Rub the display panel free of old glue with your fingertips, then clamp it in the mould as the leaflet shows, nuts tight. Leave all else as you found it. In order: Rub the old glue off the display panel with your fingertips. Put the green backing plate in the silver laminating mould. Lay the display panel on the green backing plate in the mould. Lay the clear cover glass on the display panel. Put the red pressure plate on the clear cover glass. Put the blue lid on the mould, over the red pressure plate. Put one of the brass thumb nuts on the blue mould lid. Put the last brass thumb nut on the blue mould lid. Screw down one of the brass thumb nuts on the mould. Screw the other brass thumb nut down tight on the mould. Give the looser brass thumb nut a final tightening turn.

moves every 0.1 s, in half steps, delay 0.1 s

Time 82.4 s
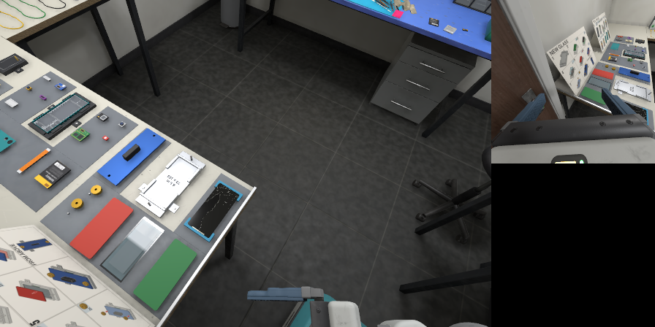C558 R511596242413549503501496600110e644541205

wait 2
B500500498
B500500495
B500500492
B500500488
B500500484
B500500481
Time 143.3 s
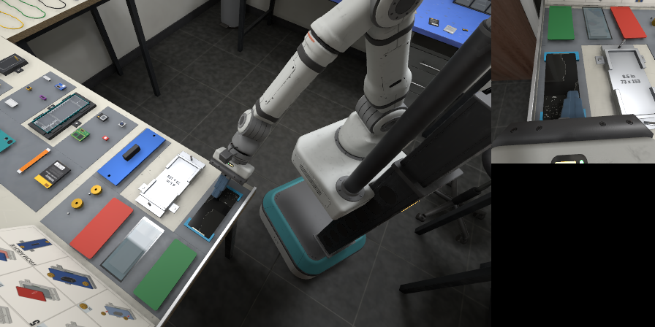C558 R492670326459575449415489552000e567550373

R545506470
R545506472
R545508470
R539508475
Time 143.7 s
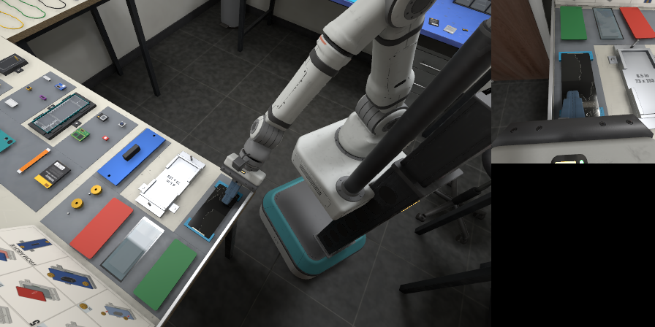C558 R499670321458575449416489553000e571548371

R516508488
R488506505
R470506516
R459508523
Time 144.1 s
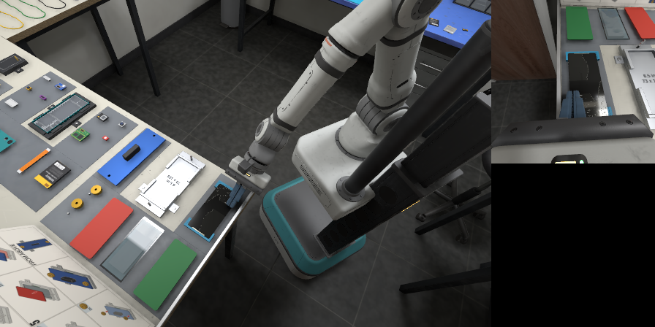C558 R501670320459575449415489552001e572548370

R457506522
R454506525
R452506525
R452506525
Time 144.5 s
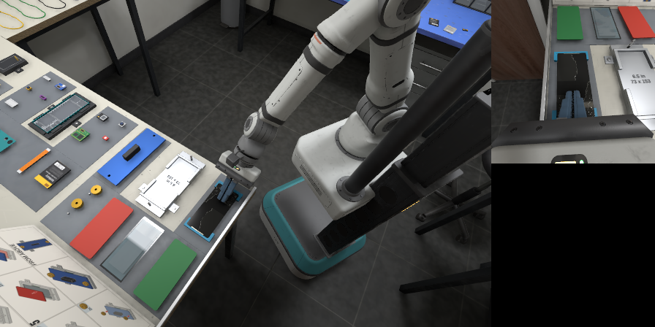C558 R495670324460575448415491551002e568549372

R453506523
R458506520
R484506505
R511506487
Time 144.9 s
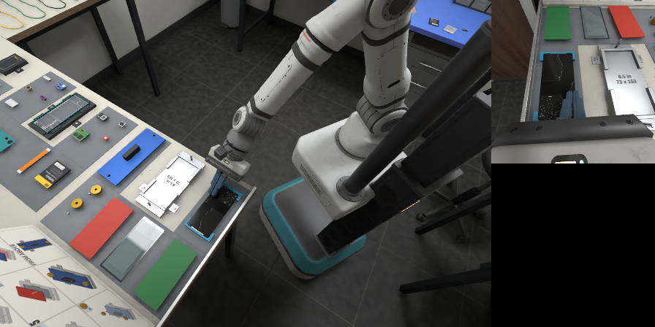C558 R488670328460576448415491551002e564551374

R531506476
R541506469
R543506470
R545506472
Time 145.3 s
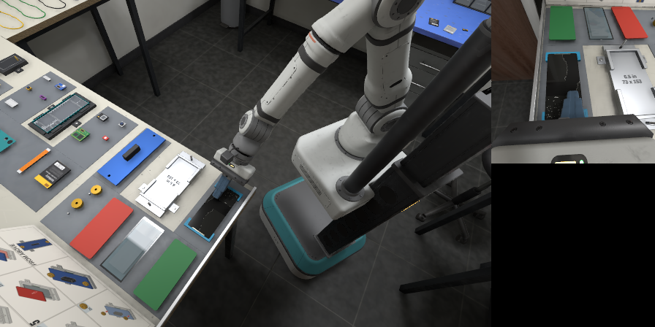C558 R493670325459575449416489552000e567550373

R545506472
R543506472
R540508473
R535508475
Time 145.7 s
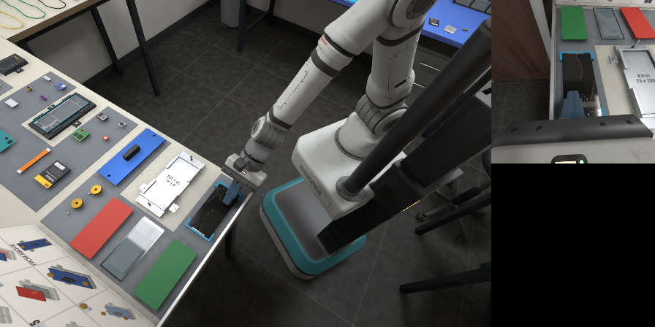C558 R500670321458575449416489553000e571548371

R514506490
R491506503
R472506514
R462506521
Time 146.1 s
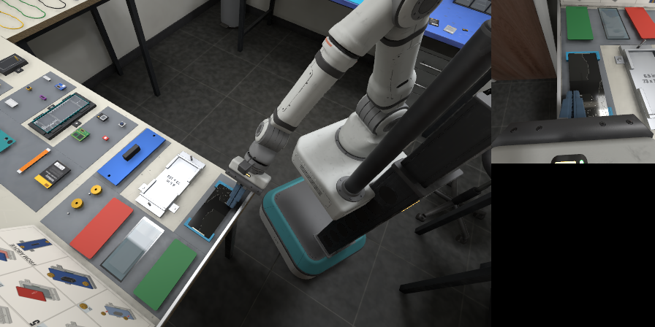C558 R502670320459575449415489552001e572548370

R457506522
R455506523
R455506523
R452506525
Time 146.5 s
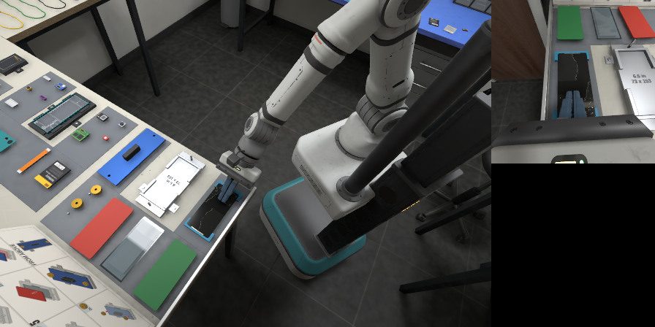C558 R495670324460575448415491551002e568549372

R452506525
R455506523
R477506507
R505506491
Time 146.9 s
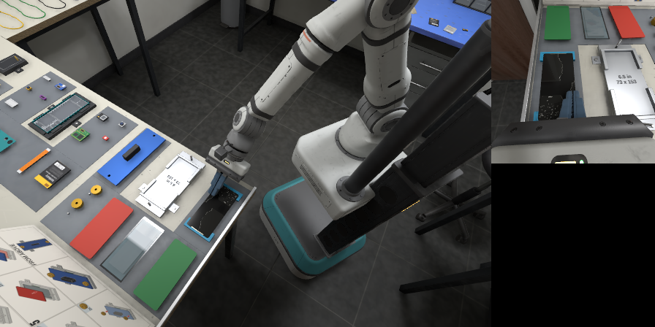C558 R488670328460576448415491551002e565551374

R523506480
R535506475
R539506470
R540506473
